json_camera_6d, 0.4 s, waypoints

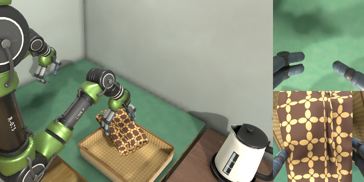R -65 133 957, -2 86 50, -80 29 -53, 108, tips 0 -63 145, 12 62 146, -12 61 146. L -405 -57 1141, -10 80 59, 43 -50 75, 46, tips 0 32 129, 12 -31 131, -12 -31 131. Base. Camera 806, 10 -80 -59
{"right": {"position": [-0.065, 0.133, 0.957], "rotation": [0.603, 0.411, -0.683, -0.797, 0.293, -0.528], "gripper": 0.108, "thumb": [0.000, -0.063, 0.145], "index": [0.012, 0.062, 0.146], "middle": [-0.012, 0.061, 0.146]}, "left": {"position": [-0.405, -0.057, 1.141], "rotation": [-0.896, -0.330, 0.297, 0.433, -0.503, 0.749], "gripper": 0.046, "thumb": [0.000, 0.032, 0.129], "index": [0.012, -0.031, 0.131], "middle": [-0.012, -0.031, 0.131]}, "base": [0.000, 0.000, 0.000]}

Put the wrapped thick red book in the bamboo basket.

{"right": {"position": [-0.034, 0.160, 0.925], "rotation": [0.558, 0.426, -0.712, -0.829, 0.261, -0.494], "gripper": 0.094, "thumb": [0.000, -0.036, 0.147], "index": [0.012, 0.038, 0.147], "middle": [-0.012, 0.038, 0.147]}, "left": {"position": [-0.405, -0.057, 1.141], "rotation": [-0.894, -0.328, 0.306, 0.439, -0.500, 0.747], "gripper": 0.046, "thumb": [0.000, 0.032, 0.129], "index": [0.012, -0.030, 0.131], "middle": [-0.012, -0.030, 0.130]}, "base": [0.000, 0.000, 0.000]}
